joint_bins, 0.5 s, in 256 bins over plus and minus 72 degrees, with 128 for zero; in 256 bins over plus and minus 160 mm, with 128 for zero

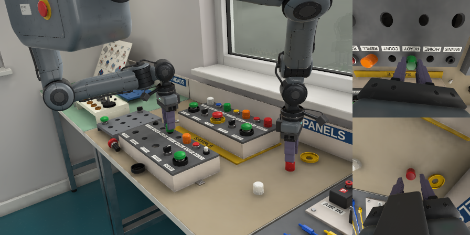R joints 75 46 -124 80 -44 -3 20, 449 -374 52, 0 0 -100, 96 26 0, 45. L joints -5 1 -27 102 -10 -98 13, 351 60 96, -1 0 -100, 42 91 0, 28. Torso joints 589. Base. Camera -474 -803 601, 66 66 -37, 67 -73 -10

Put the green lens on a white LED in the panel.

128 128 128 128 128 128 128 122 128 127 129 127 124 129 121 3 128 128 128 128
